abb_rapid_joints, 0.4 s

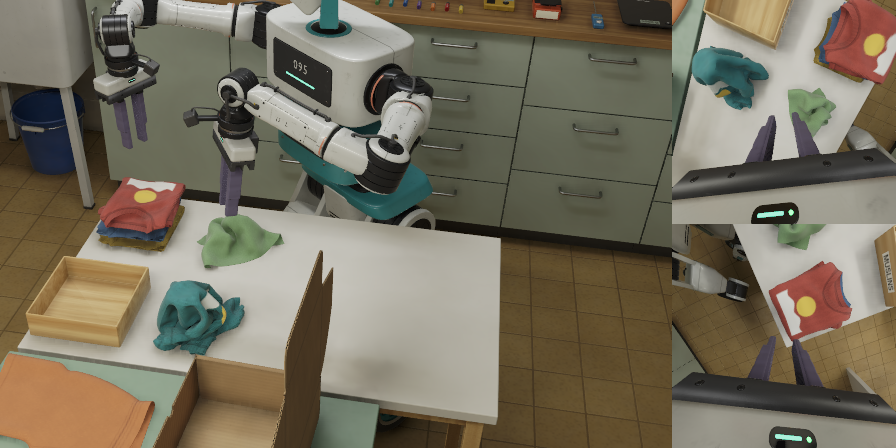R joints 99 41 -82 95 101 -103 -43, 466 -191 164, -3 3 -100, 99 16 -2, 31. L joints 97 39 -76 105 96 -102 48, 452 153 170, 10 -5 -99, -32 -95 1, 30. Torso joints 282. Base. Camera 1249 1364 1184, -54 -60 -59, -76 65 3
T_ROB_R: MoveAbsJ [99.2,40.7,-81.7,95.0,100.9,-103.1,-42.9], vmax, fine, tool0;
T_ROB_R: g_MoveTo 30.7;
T_ROB_L: MoveAbsJ [96.6,39.4,-75.9,105.0,95.8,-101.5,47.8], vmax, fine, tool0;
T_ROB_L: g_MoveTo 30.0;
Set_torso [282.2];
Set_base [0.0,0.0,0.0];

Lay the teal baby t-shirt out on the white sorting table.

T_ROB_R: MoveAbsJ [100.9,39.2,-83.1,94.7,100.8,-102.8,-32.9], vmax, fine, tool0;
T_ROB_L: MoveAbsJ [96.0,45.9,-75.9,99.5,92.6,-102.5,44.6], vmax, fine, tool0;
